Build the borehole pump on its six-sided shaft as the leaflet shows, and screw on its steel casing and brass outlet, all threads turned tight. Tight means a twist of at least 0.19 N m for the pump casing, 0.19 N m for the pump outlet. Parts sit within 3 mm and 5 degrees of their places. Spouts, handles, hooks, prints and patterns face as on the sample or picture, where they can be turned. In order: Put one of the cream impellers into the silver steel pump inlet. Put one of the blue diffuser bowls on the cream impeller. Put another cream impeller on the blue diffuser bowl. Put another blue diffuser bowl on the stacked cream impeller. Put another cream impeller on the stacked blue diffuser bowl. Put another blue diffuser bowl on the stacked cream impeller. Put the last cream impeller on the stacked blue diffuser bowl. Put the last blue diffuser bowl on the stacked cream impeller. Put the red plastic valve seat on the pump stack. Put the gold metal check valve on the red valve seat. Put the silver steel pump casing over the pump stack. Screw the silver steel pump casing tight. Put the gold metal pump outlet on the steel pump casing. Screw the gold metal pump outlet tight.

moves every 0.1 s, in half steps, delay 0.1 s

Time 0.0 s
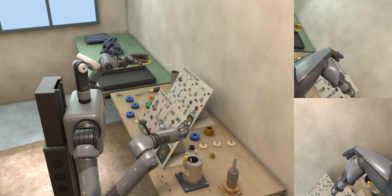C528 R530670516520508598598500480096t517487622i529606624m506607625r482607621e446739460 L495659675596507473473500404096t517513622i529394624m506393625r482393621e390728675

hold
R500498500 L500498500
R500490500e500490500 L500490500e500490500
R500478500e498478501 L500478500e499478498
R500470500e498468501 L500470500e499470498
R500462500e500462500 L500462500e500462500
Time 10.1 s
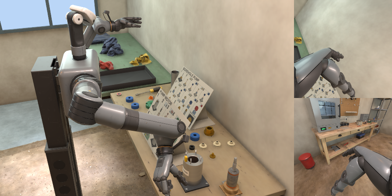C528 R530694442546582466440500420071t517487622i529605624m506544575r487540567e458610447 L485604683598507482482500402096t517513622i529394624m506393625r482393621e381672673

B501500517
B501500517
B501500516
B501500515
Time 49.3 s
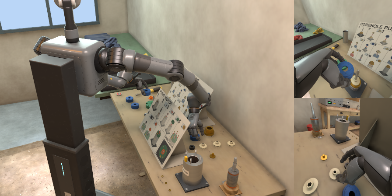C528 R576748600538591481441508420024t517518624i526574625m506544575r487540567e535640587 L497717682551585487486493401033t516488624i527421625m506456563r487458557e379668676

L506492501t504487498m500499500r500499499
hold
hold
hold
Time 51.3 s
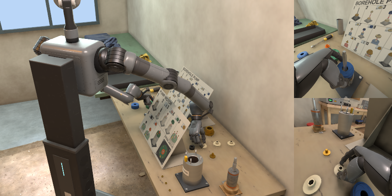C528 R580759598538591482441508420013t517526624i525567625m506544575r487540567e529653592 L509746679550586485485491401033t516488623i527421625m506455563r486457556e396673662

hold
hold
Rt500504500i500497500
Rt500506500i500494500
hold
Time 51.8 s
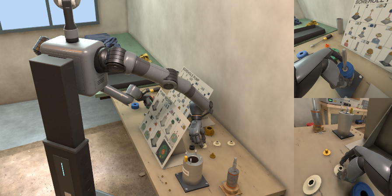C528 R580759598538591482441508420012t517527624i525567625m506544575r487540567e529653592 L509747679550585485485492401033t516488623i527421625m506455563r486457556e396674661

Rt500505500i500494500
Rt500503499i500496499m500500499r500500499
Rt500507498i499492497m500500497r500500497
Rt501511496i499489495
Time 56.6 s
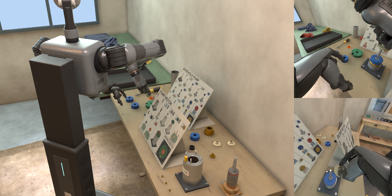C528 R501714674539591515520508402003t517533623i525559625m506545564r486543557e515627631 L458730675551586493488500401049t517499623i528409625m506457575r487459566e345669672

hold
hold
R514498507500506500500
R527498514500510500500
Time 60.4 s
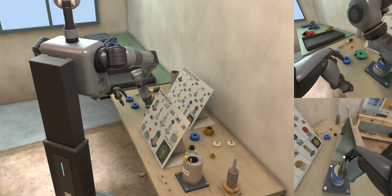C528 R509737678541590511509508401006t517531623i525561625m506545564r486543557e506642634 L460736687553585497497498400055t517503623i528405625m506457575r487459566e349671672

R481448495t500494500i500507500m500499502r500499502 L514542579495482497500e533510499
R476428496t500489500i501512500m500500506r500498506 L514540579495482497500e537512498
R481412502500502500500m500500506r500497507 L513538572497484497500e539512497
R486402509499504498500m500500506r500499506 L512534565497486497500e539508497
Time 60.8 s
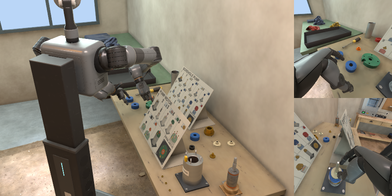C528 R505726678541590511510508401015t517525623i525568625m506544566r487542559e509636633 L463744702555584500508495400055t517503623i528405625m506457575r487459566e355672672

R490398510500506497500m500500505r500500504 L508524548499490498500e530506499
R493396511m500499504 L503516529500492500500e519504498
R498396507500504497500t500499501r500500502e507426502 L502508512
R510400500499506496500e501416502 L501500504
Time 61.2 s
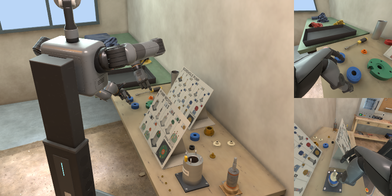C528 R502701680542590511507509401023t517519623i526574625m506544574r487541566e514619633 L465751714556583504517493402055t517503623i528405625m506457575r487459566e362674671

R539422481499506496500m500500501e519428479
R566450464500506497500e540456457 L500500500
R584482451500506497500e548478445
R592506448e544488446
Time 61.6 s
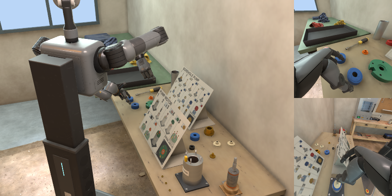C528 R510687676545589509504509400024t517518624i526574625m506543575r487541567e518608628 L465751714556583504517494402055t517503623i528405625m506457575r487459566e362674671

R592520445499504498500
R588520446500504497500
R585518446500504497500
R586520444499504496500
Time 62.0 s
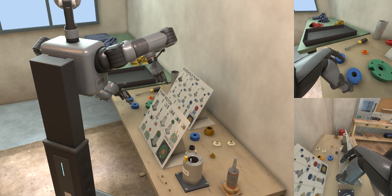C528 R533690663547588508500509400024t517518624i526574625m506544575r487541567e530606612 L465751714556583504517494402055t517503623i528405625m506457575r487459566e362674671

R586524444500504497500
R585528443500504497500
R580536442500504497500
R573544440500504497500
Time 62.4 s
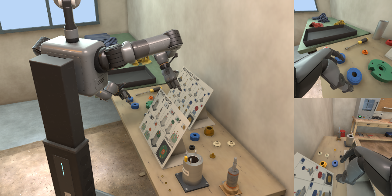C528 R550695652549587507498509400024t517518624i526574625m506544575r487541567e533607603 L465751714556583504517494402055t517503623i528405625m506457575r487459566e362674671

R563552438500504497500
R557560437500504497500
R553566436500504497500
R550568438
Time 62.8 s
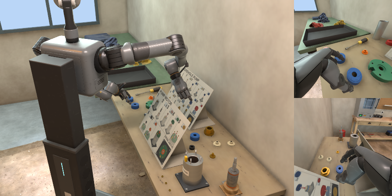C528 R566708637551586505494509401024t517518624i526574625m506544575r487541567e537612595 L465750714556583504517494402055t517503623i528405625m506457575r487459566e362674671

R547570438500502497500
R547570438500504497500
R547570438502504499500
R547568438503504497500
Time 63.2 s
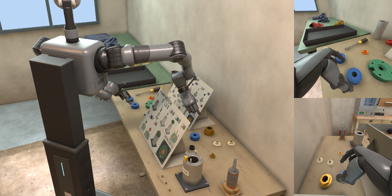C528 R576722625553585504492510401024t517518624i526574625m506544575r487541567e538618592 L465750714556583504517494402055t517503623i528405625m506457575r487459566e362674671

R547568438
R549568439500502497500
R545566442500504497500
R539560447
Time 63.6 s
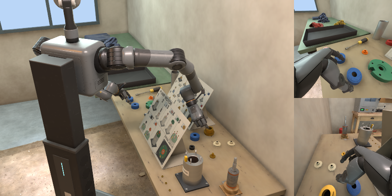C528 R587738611554584503489511401024t517518624i526574625m506544575r487541567e537628590 L465750714556583504517494402055t517503623i528405625m506457575r487459566e362674671

R529542460502502499500
R517524476 L500500500
R507512489
R503506495
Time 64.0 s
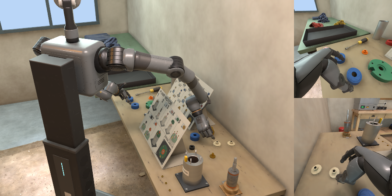C528 R594748602555583503487512401024t517518624i526574625m506544575r487541567e536637590 L465751714556583504517494402055t517503623i528405625m506457575r487459566e362674671

hold
hold
hold
hold
L506508498t500494500i499506500
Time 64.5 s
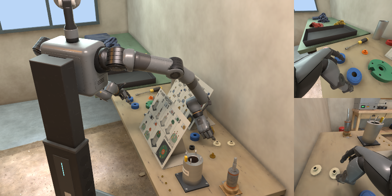C528 R595749602555583503487512401024t517518624i526574625m506544575r487541567e536638590 L465751714556583504517494402055t517503623i528405625m506457575r487459566e362674671

L515518496
L523530494t500494500i500506500
L529538494t500496500i500503500
L526534497t500492500i499508500m500500498r500500498
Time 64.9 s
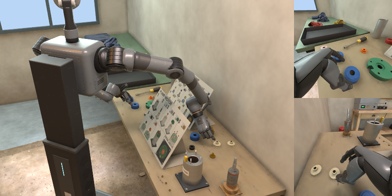C528 R595749602555583503488512401024t517518624i526574625m506544575r487541567e536638590 L468754713556583504517494402046t517497623i527411625m506457575r487459566e367676669

L518526500t500499500i500501500m500499500r500501500
L513520503i500498500m500500501r500500501
L508514501r500500501
L506506501499500498500
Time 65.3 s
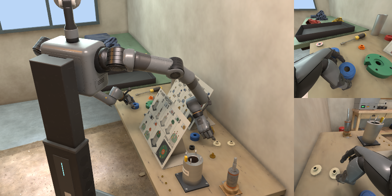C528 R595749602555583503487512401024t517518624i526574625m506544575r487541567e536638590 L473761713556583504517494402042t517493623i527414625m506456574r487460566e374678666

hold
L500500500
hold
Lt500497500i500503500
L502500499t500492500i499509500
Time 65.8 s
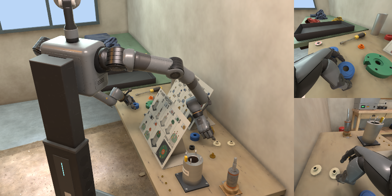C528 R595749602555583503487512401024t517518624i526574625m506544575r487541567e536638590 L474762713556583504517493402043t517495623i527413625m506457575r487460567e375678665

L504502499t500498500i500502500
Lt500494500i499506500m500500498r500500499
Lt500498500m500499500r500500501
Lt500497500r500500501
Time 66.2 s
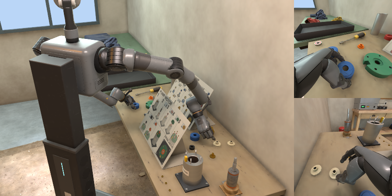C528 R595749602555583503487512401024t517518624i526574625m506544575r487541567e536638590 L474762713556583504517493402035t517489624i527419625m506456574r487460567e376678665

Lr500501500
Lt500492500i499508499m500500497r500500497
L499498498t501487499i499512498
L499488498m500500497r500500497e493494511
L502472499t502486499i499513499m500500497r500500497e487490516
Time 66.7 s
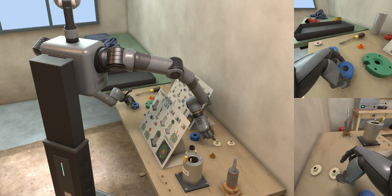C528 R595749602555583503487512401024t517518624i526574625m506544575r487541567e536638590 L474762713556583504517493402034t516488624i526421625m506456572r487460564e376678665

L506450492500502500500m500500497r500500497e478486521
L515432480500506500500i499514498m500500497r500500497e475484523
L529424463500512500500m500500497r500500497e483482524
L542422450500516500500e497482521
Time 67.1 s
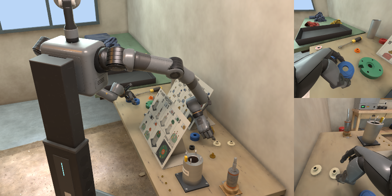C528 R595749602555583503487512401024t517518624i526574625m506544575r487541567e536638590 L477750710556582502514493401033t516488624i526421625m506456568r487460561e372675669

L547426443500518500500i499513498m500500497r500499498e504484517
L547426443500518500500e511484517
L547426441500518500500m500500497r500499498e516482516
L545426442500518500500e520482515
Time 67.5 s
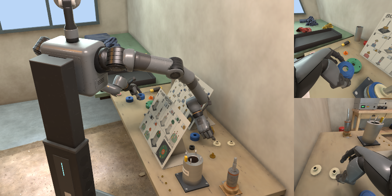C528 R595749602555583503487512401024t517518624i526574625m506544575r487541567e536638590 L488731695556583494499493400034t516488624i526421625m506455565r487459558e373671674

L542430444500516500500e523482512
L540434451500516500500r500499499e525484511
L532452463500512500500e520488509
L519472476500508500500e514492504
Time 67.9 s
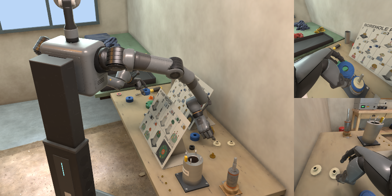C528 R595749602555583503487512401024t517518624i526574625m506544575r487541567e536638590 L496718685555583488488493401033t516488624i526421625m506456563r487458556e377668676

L508484488e507494502
L502492496
hold
L500500500
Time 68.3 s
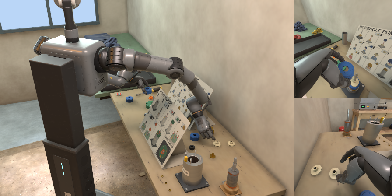C528 R595749602555583503487512401024t517518624i526574625m506544575r487541567e536638590 L498715683555583487486493401033t516488624i526421625m506456563r486458556e379666677

hold
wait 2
R502502499499496498500t500506500i500496501 L513502494
R503506497499494498500 L528504487497500500500
R507512496500492500500t500506500i500495500 L544508482
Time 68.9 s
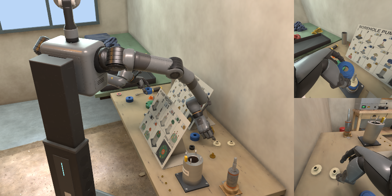C528 R595749602556583503489511401020t517521624i526572625m506544575r487541567e535638590 L500716682555583486486493401033t516488624i526421625m506456563r486458556e380667677

R509514495501488502500t500503499i500496499 L552514481497500503500
R511518494500486500500t500507498i499492498m500500498r500500498 L537532485e540502483
R512520495500486500500t500502499i500497499m500501500r500499500 L515550493e519508485
R513520500500490500500t501505499i500495499m500500499r500500499 L500564500t504486499e508516481
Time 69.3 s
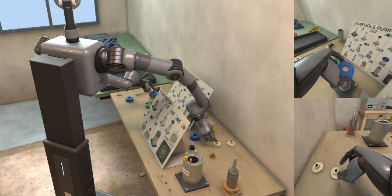C528 R597753601555583508498511401010t517528623i525565624m506544574r487541566e535640589 L509721679553583485486491401033t516488624i526421625m506456563r486458556e390667672

R513518503t500497501i500503501m500500501r500500501 L496568501e507518476
R513520503 L496564501e507516476
R513518503 L499554498e508514481
R510516500 L500540500e506510485
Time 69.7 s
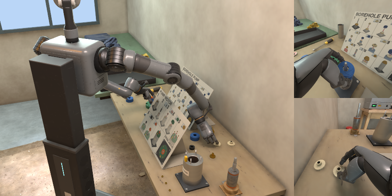C528 R600757601555583510501511401012t517527623i525566625m506544575r487540567e533646591 L508735679554583485486491401034t518489624i526421625m506456563r486458556e392671668

R506512501 L502526499
R503504500 L497518500t501486498
L497514500
hold
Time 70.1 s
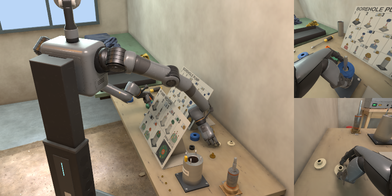C528 R601759601554583510501511401013t517526623i525567625m506544575r487540567e531650592 L509741679554583485486491401034t517488623i526421625m506456563r486458556e393673665

hold
L500504500
hold
Rt500503500i500498500
Rt500505500i500496500
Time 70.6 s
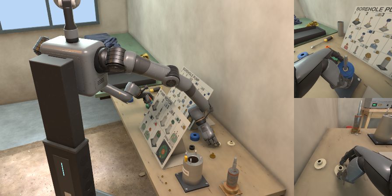C528 R601759601555583510501511401013t517526623i525567625m506544575r487540567e531650592 L509741679554583485486492401034t517489623i526421625m506456563r486458556e393673664

R503500500t500505500i500496500
Rt500504500i500495500
Rt500504500i500495500
Rt500501500i500499500
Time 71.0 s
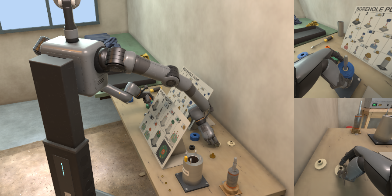C528 R602759601555583510501511401005t517531624i525562625m506544575r487540567e531650592 L509741679554583485486492401034t517489623i526421625m506456563r486458556e393673664

Rt501505498i500496498m500500499r500500499
Rt501509497i499492497m500500497r500500497
Rt501511497i499489496
Rm500500497r500500497
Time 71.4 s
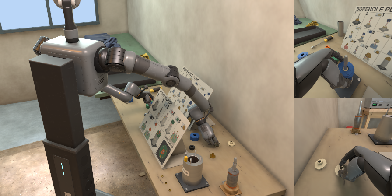C528 R602759601555583510501511401003t517533623i525561624m506544574r487540566e531650592 L509741679554583485486492401034t517489623i526421625m506456563r486458556e393673664

Rm500500497r500500497
Rm500500497r500500497 L500500500500500500500
Rm500500497r500500497
hold
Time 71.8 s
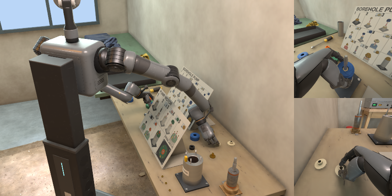C528 R602759601555583510501511401002t516534623i525560624m506544570r487540562e531650592 L509741679554583485486492401034t517488623i526421625m506456563r486458556e393673664

Rm500500497r500501497
L500500500
Rm500500497r500501498
hold
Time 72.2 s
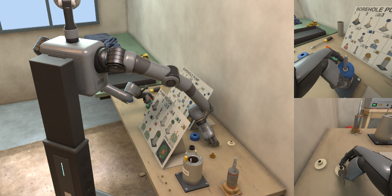C528 R602759601555583510501511401002t516534623i525560624m506544566r487541558e531650592 L509741679554583485486492401034t517488623i526421625m506456563r486458556e393673664

hold
R500498500m500501499r500501499 Lt502487499i499512498
R500488500 L500502500t501494500i500506500
R498474501 L500504500t500501500i500500501
R493452511 Li500499500
